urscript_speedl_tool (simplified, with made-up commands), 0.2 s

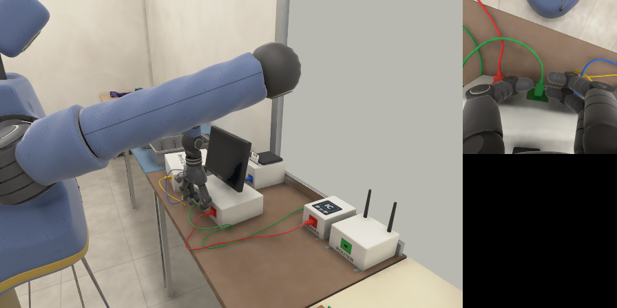R -134 610 1004, 2 100 4, -65 -2 76, 23, tips 0 -23 158, 15 22 160, -15 22 160. Base. Camera 658, 0 37 93, 100 0 0

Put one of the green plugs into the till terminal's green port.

speedl(in_tool([0.002, 0.027, -0.071, 0.00, 0.00, 0.00]), a=5)
rq_move(217)
set_thumb([0.000, 0.000, 0.000])
set_index([0.000, 0.000, 0.000])
set_middle([0.000, 0.000, 0.000])
set_base([0.000, 0.000, 0.00])
